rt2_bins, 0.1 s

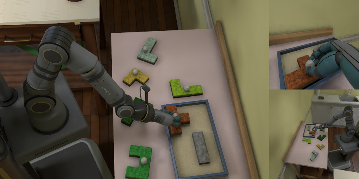R 467 -223 63, 67 21 -72, 36 -93 7, 15, tips 13 25 104, 18 53 105, 4 52 105. Base. Camera 64 -725 1215, 24 49 -84, 89 -45 -1

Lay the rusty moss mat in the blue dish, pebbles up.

0 128 128 126 128 128 128 253 128 128 128 128 128 128 128 128 128 128 128 128
